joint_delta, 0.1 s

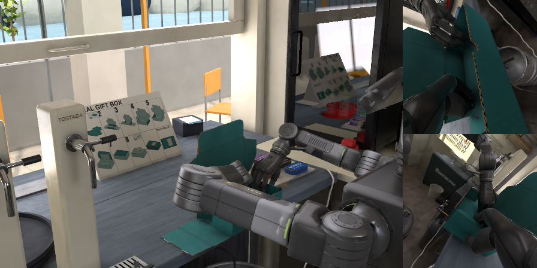R joints 66 35 -46 59 106 -90 -74, 543 -204 44, -1 22 -98, -5 97 22, 3, tips 16 43 121, 22 62 124, 5 62 124, -12 62 121, -27 64 109. L joints 97 16 -110 87 56 -45 20, 579 -10 23, 42 27 -86, -49 87 4, 0, tips 13 -40 125, 21 -53 125, 3 -51 124, -10 -43 56, -22 -41 51. Torso joints 379. Base. Camera -378 930 729, 70 -64 -31, -68 -73 -2

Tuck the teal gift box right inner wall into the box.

R499513504501499496500497t502523489i499486495m500494498r501495498l501499500 L495477506480507501492500t503471487i499512495m502511493r500500500l500500500 B500500500
